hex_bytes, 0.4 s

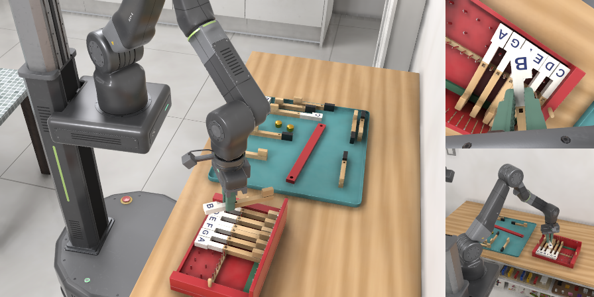R 9 849 847, 0 100 0, -30 0 95, 11. Base. Camera 965, 0 63 78, 100 1 0

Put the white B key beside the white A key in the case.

9F555B83C7F87FEE10FFA800800800
